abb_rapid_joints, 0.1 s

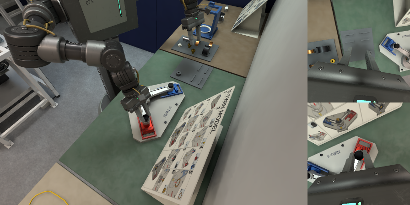R joints 102 16 -108 88 -62 -9 -34, 651 -100 111, 41 11 -91, 27 -96 0, 26. L joints 132 53 -120 140 -73 -5 -2, 453 336 198, 41 3 -91, 8 -100 1, 41. Torso joints 722. Base. Camera 984 -255 705, -51 31 -81, 55 84 -3
T_ROB_R: MoveAbsJ [101.9,16.2,-108.1,88.4,-61.8,-9.0,-33.7], vmax, fine, tool0;
T_ROB_R: g_MoveTo 26.5;
T_ROB_L: MoveAbsJ [131.6,52.8,-120.3,139.9,-73.0,-5.5,-1.9], vmax, fine, tool0;
T_ROB_L: g_MoveTo 41.0;
Set_torso [721.9];
Set_base [0.0,0.0,0.0];

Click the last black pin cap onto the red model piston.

T_ROB_R: MoveAbsJ [101.3,16.0,-108.3,87.9,-61.4,-9.4,-34.2], vmax, fine, tool0;
T_ROB_R: g_MoveTo 0.4;
T_ROB_L: MoveAbsJ [131.4,52.8,-120.3,139.6,-72.9,-5.5,-2.2], vmax, fine, tool0;
